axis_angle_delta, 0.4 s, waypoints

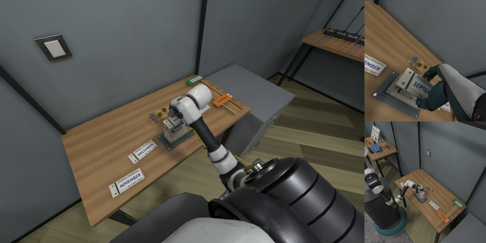R 464 -289 139, 1 -5 -100, 100 7 1, 52, tips 15 12 125, 24 79 126, 6 79 125, -10 43 56, -22 42 51. Base. Head -34 49. Camera 79 -32 661, 52 -38 -77, -56 -83 3

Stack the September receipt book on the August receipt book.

position: 0.0 -0.1 -0.9; rotation: 1.00 -0.03 0.05 1.1; gripper: 3.7; thumb: 0.1 1.3 -0.1; index: 0.0 -0.6 -0.1; middle: 0.0 -0.5 0.0; ring: 0.0 0.0 0.0; little: 0.0 0.0 0.0
base: 0.0 0.0 0.0
head: 0.1 0.0
